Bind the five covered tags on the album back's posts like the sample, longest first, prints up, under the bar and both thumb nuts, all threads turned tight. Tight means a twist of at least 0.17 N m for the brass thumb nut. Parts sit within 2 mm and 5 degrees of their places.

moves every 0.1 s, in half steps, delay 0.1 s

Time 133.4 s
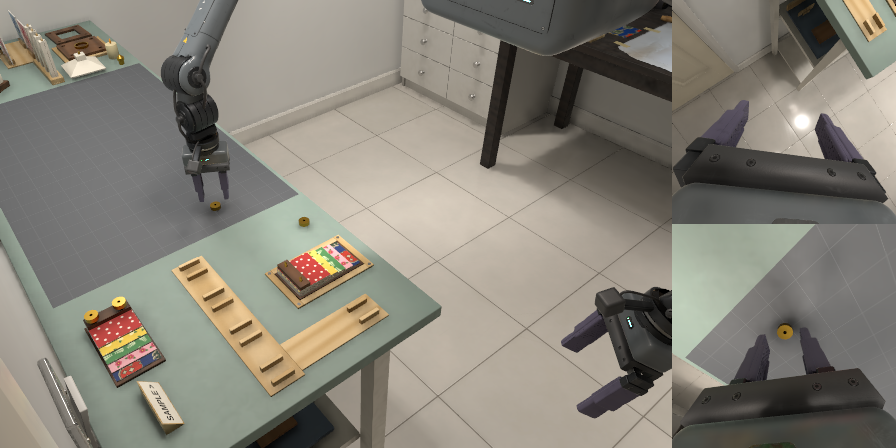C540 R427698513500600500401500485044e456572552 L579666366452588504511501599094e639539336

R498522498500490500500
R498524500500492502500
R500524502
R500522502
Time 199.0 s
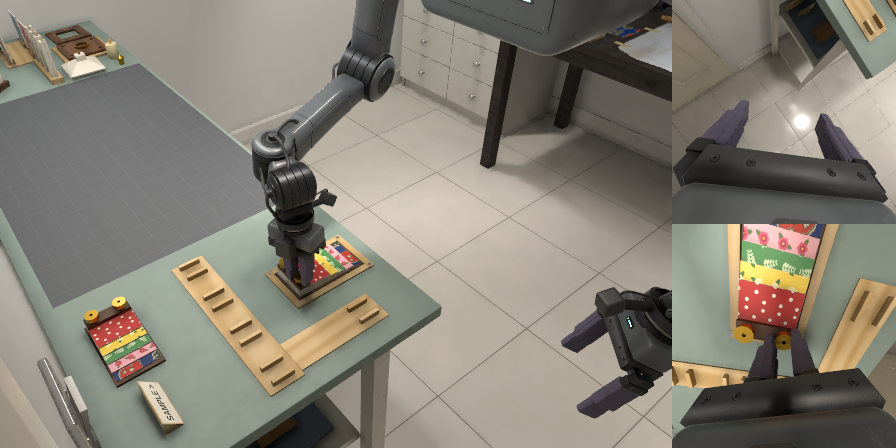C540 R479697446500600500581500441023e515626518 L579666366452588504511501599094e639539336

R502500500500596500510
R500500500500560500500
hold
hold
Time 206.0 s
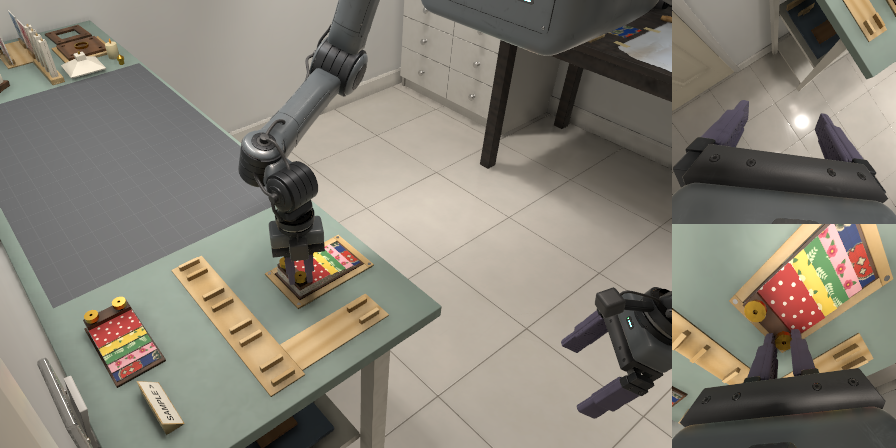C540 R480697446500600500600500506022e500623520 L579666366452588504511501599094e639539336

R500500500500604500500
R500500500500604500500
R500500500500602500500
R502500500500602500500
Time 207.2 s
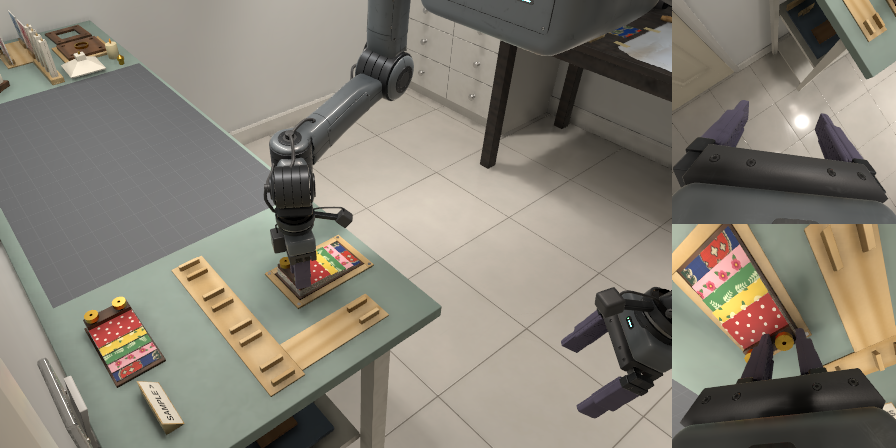C540 R480697446500600500527500404033e523626519 L579666366452588504511501599094e639539336

R500500500
R500500500500492500500
R500500500500456500500
R500500500500416500500e466498495
R498500500500400500500
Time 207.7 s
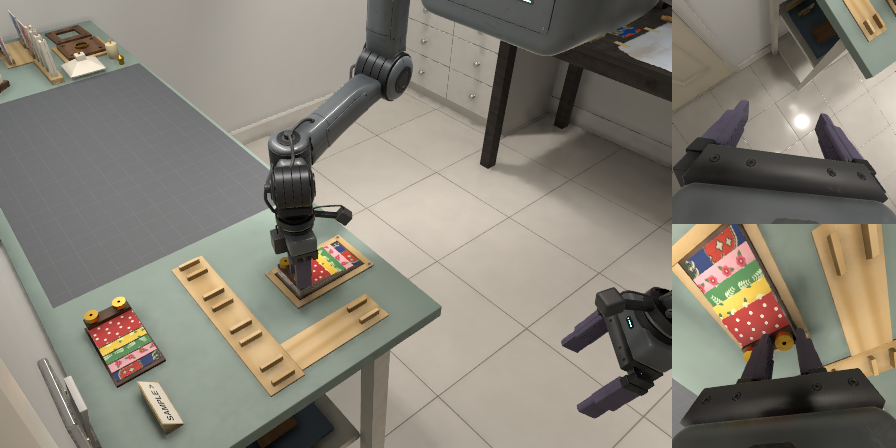C540 R480697446500600500541500409033e521626519 L579666366452588504511501599094e639539336

R498500502500398500500
R502500500500398498500
R500500500500398498500e436490499
R498500500500398500500
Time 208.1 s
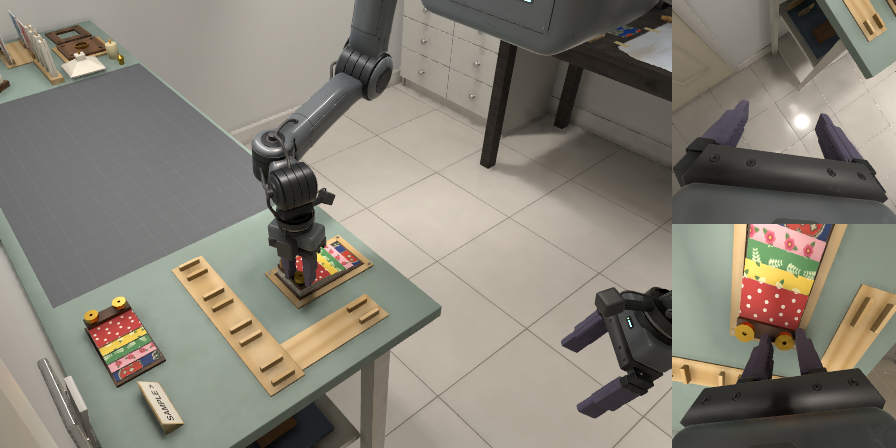C540 R480697446500600500593500463033e511625519 L579666366452588504511501599094e639539336

R498500502500398500500
R502502500500398500500
R500500500500398500500
R500500500500398498500
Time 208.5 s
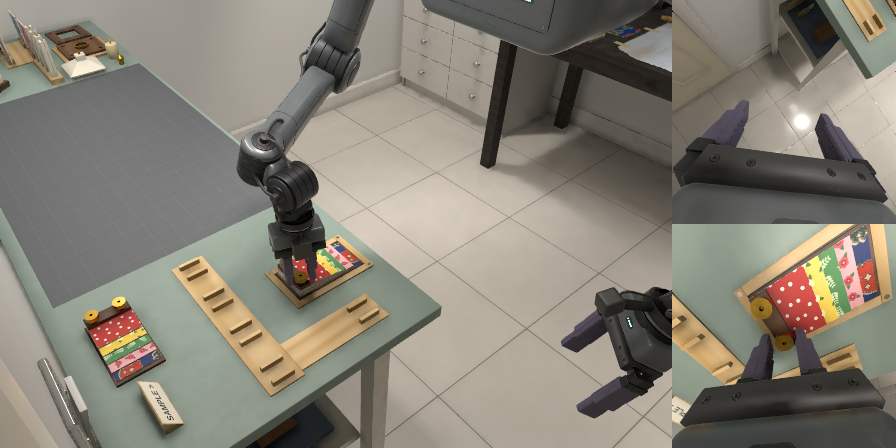C540 R480697446500600500592500540033e495621520 L579666366452588504511501599094e639539336

R500500500500398498500
R500500500500398500500
R500498500500398500500e460480497
R500498498500398500500
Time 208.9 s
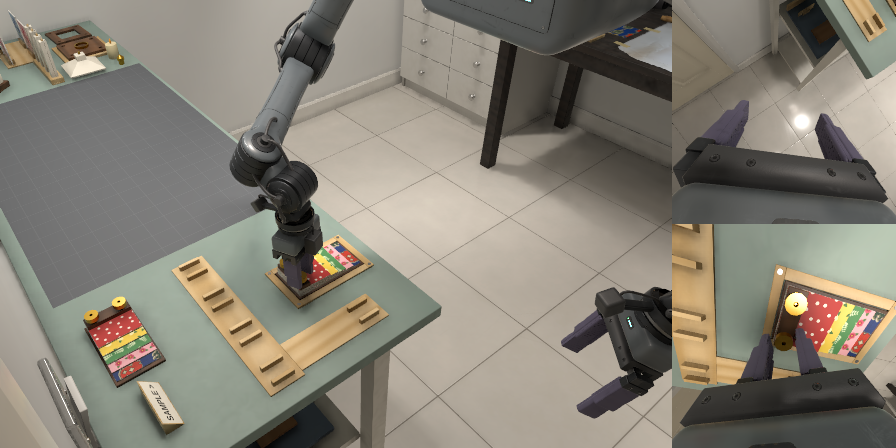C540 R480697446500600500536500593033e483616520 L579666366452588504511501599094e639539336

R500500498500398500500
R500500500500398500500
R498500502500396500500
R500500500500396498500
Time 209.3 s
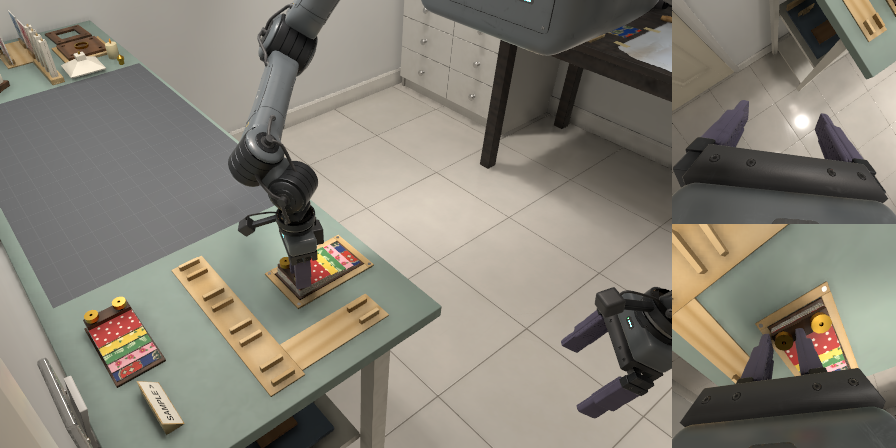C540 R480697446499600500460500592033e474611519 L579666366452588504511501599094e639539336

R500500500500398498500
R500500498500398500500
R500500500500396500500e477482491
R500500500500398500500
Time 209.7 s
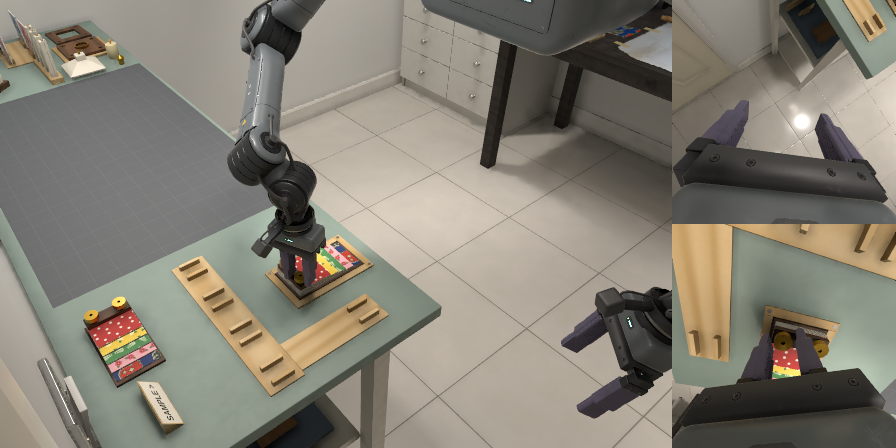C540 R479697446500600500411500546033e467605516 L579666366452588504511501599094e639539336

R500500500500398500500
R498498500500396500500
R500498500500396498500
R500500500500398498500
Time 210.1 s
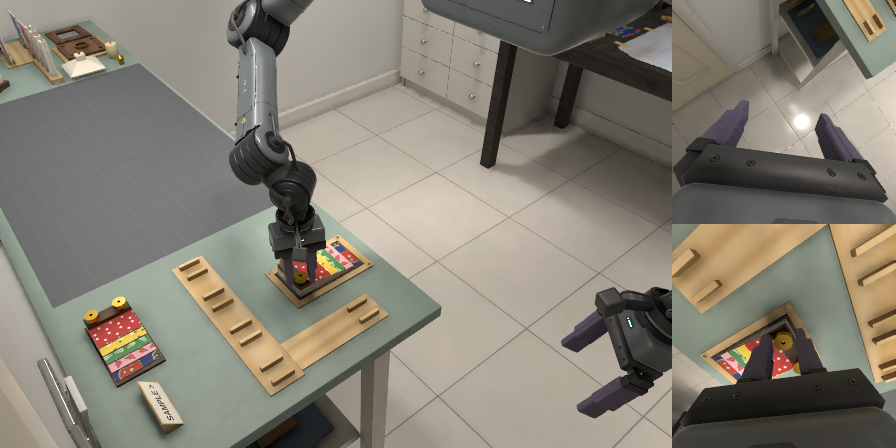C540 R479697446499600500408499460033e462601514 L579666366452588504511501599094e639539336

R500500500500406500500
R500500500500440500500
hold
hold
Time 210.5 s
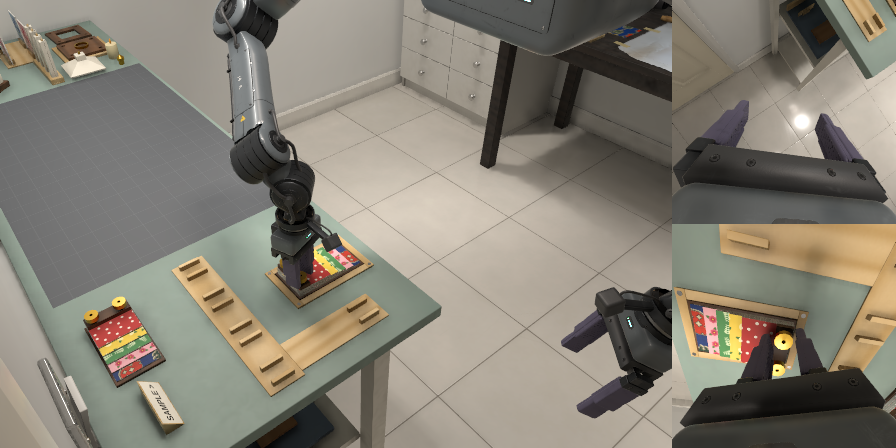C540 R479697446500600500451500413033e457596511 L579666366452588504511501599094e639539336

R500500498500500500480
hold
R500500500
hold
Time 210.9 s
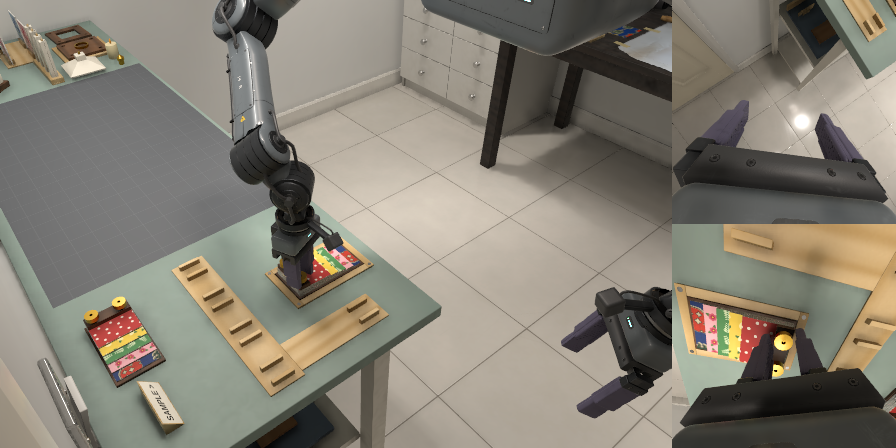C540 R480697446500600500452500412033e457596510 L579666366452588504511501599094e639539336

hold
hold
R500500500500508500500
R500500500500544500500
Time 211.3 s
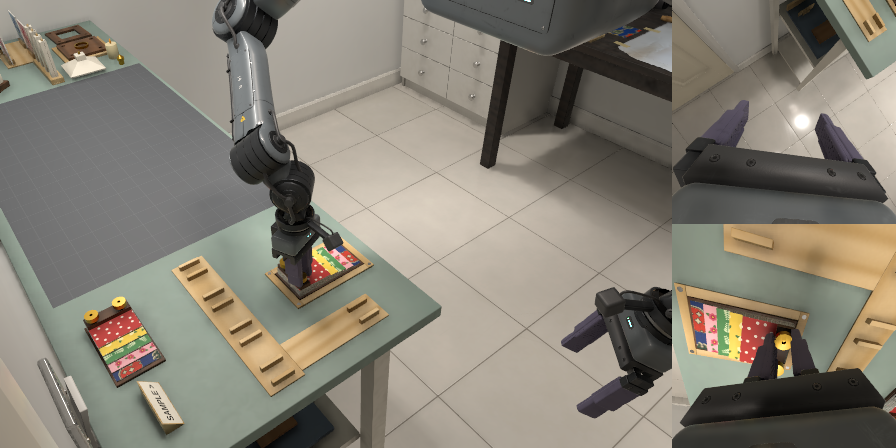C540 R480697446500600500452500412023e457596510 L579666366452588504511501599094e639539336

R500500500500582500500
R500500500500600500500
R500500500500604500500e528526518
R500500500500604500500
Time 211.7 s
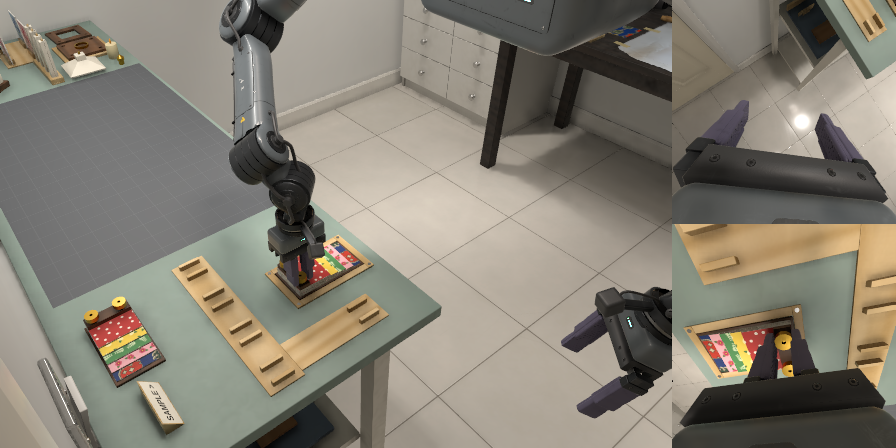C540 R479697446500600500415500448023e460600513 L579666366452588504511501599094e639539336

R500500500500602500500
R500500500500602500500
R500500500500604500500
R500500500500604500500
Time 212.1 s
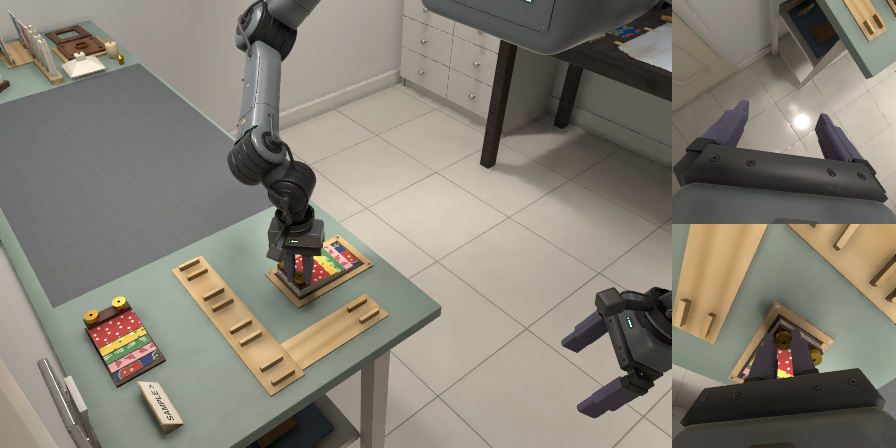C540 R479697446500600500403500523022e466605516 L579666366452588504511501599094e639539336

R500500500500604500500
R500500500500604500500e537526511
R500500500500602500500
R500500500500602500500
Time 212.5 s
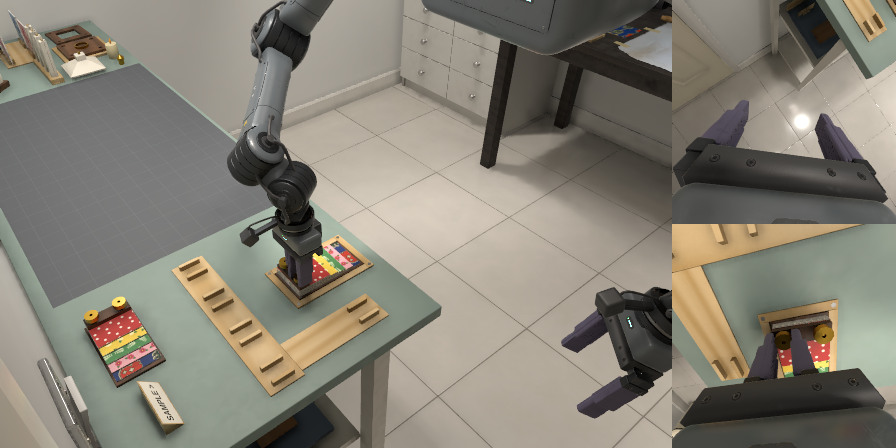C540 R480697446500600500448500586022e473610518 L579666366452588504511501599094e639539336

R500500500500604500500
R500500500500604500500
R500500502500602500500
R500500502500602500500e548526503
